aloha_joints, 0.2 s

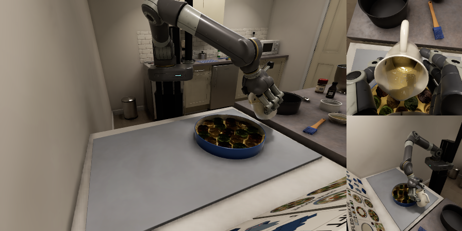R joints 1 59 56 90 -26 55 2, 462 489 156, -34 49 -80, 87 49 -7, 85, tips 0 -56 176, 30 43 178, 0 52 178, -30 44 178. Torso joints 860. Base. Camera 1183 153 435, -90 -9 -43, -8 100 -4
[0.013, 1.033, 0.978, 1.565, -0.457, 0.954, 0.031, 0.56, 0.000, -0.056, 0.176, 0.030, 0.043, 0.178, 0.000, 0.052, 0.178, -0.030, 0.044, 0.178, 0.860, 0.000, 0.000, 0.000]

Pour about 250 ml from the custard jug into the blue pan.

[-0.040, 0.960, 0.937, 1.552, -0.488, 0.998, 0.084, 0.46, 0.000, -0.025, 0.171, 0.030, 0.028, 0.175, 0.000, 0.032, 0.176, -0.030, 0.028, 0.176, 0.860, 0.000, 0.000, 0.000]
